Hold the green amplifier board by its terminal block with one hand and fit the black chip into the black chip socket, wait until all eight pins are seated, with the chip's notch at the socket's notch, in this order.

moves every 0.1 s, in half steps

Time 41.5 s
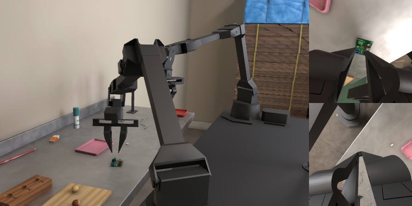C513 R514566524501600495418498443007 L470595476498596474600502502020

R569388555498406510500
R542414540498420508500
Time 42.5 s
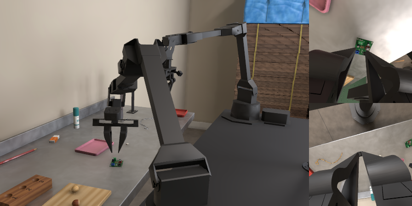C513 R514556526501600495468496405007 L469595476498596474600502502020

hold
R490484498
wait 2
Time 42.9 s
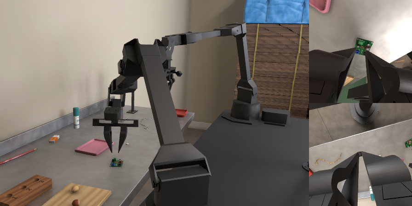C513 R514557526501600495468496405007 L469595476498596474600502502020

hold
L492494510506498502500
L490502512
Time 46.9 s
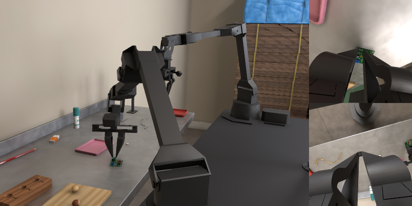C513 R513557526501600495468496405007 L469600479497596474600502497009

L543472552504560502497
L549476561504570502497
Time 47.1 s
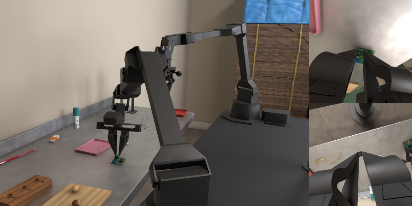C513 R513557526501600495468496405007 L472600481493597475598502482009

L553478563504576502497
L553482563506578502497
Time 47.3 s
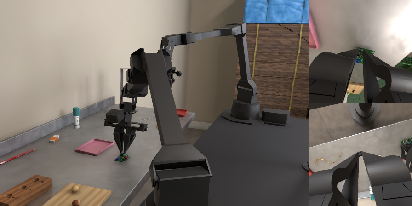C513 R513557526501600495468496405007 L476599486489596476592501461009

L553482563506580502497
L551482565506580502497
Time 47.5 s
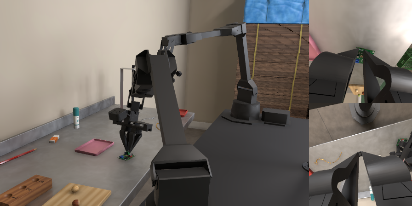C513 R513557526501600495468496405007 L480599489484597480581501442009

L551482565504580502497
L551480563504580502497
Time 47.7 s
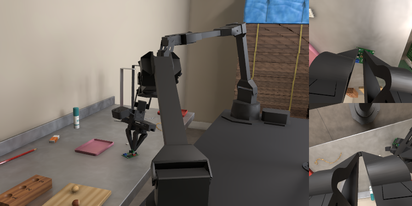C513 R513557526501600495468496405007 L484599494480597483566501425009

L551480563506578502497
L551478563506578502497
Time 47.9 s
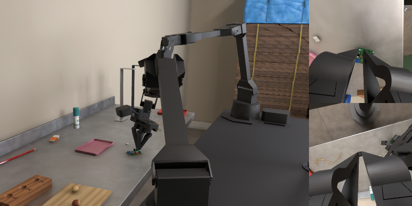C513 R513557526501600495468496405007 L488599497477597488547500412009

L551480563506578502500
L551480561506576502497
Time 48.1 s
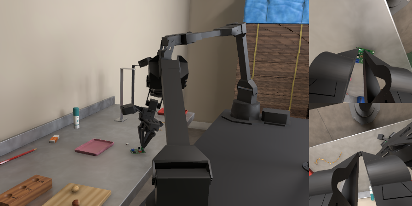C513 R513557526501600495468496405007 L492599501475597493527500404009

L551482559508572502497
L549484555508564500500
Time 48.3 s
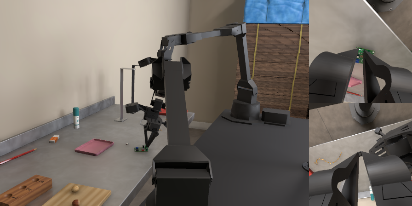C513 R513557526501600495468496405007 L495600504474597497511500401009

L543486548508556500500
L536486544506546500500
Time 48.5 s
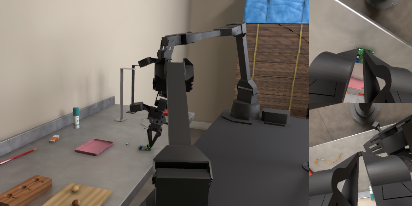C513 R513557526501600495468496405007 L499600507474597502493500400009

L530484538506538500500
L524482532506530500500
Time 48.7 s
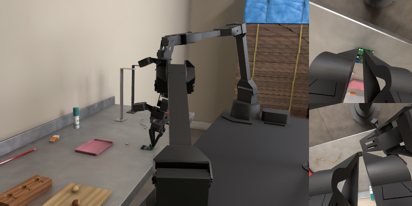C513 R513557526501600495468496405007 L502601510475597505478500402009

L518480526508520500500
L514480520508512500500
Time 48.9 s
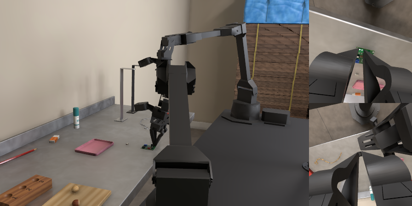C513 R513557526501600495468496405007 L503601511475597507472500404009

hold
hold
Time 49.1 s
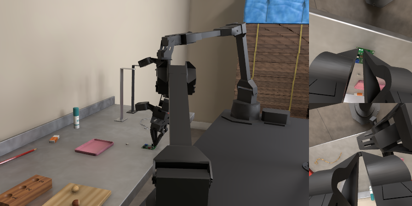C513 R513557526501600495468496405007 L503601512476597508470501405009

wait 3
L506480510504502500497
L506480510504502500497
L506480510504502500497
L506480512506502500497
L506480512506502500497
L506480512506502500497
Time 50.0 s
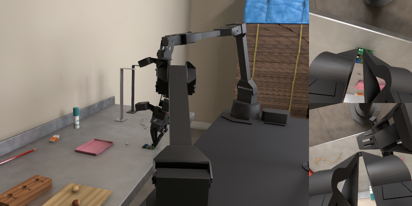C513 R513556526501600495468496405007 L503601512476597509470501405009

hold
L506480510506502500497
L506480510506502500497
hold
L506478510504502500511
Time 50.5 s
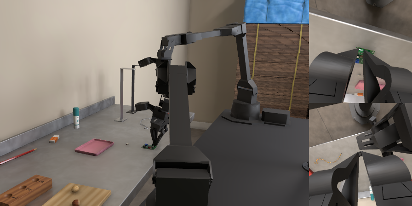C513 R513556526501600495468496405007 L503601512476597509470501405009

hold
hold
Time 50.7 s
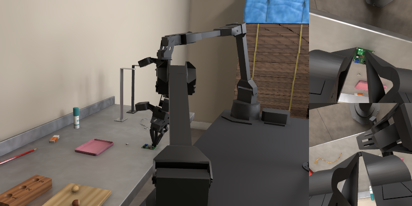C513 R513556526501600495468496405007 L503601512476597508470501405020

hold
L506464510508502502500
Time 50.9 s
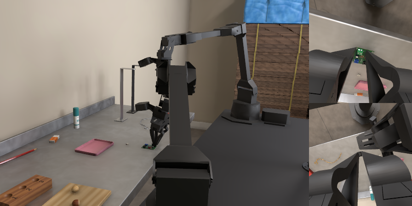C513 R513556526501600495468496405007 L503601512476597508470501405020

L510442508510500506500
L512428506514500514500
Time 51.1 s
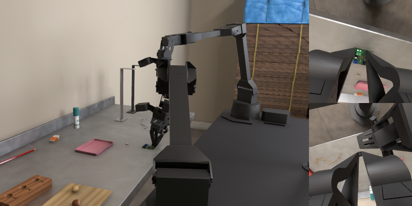C513 R513556526501600495468496405007 L503602511475596508470500405020

L518418510520500524500
L522422514526500536500
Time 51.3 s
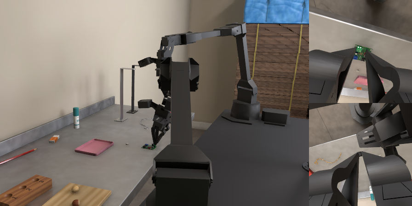C513 R513556526501600495468496405007 L504598511467594510471500404020

L524432514528502544500
L524446510525502550500
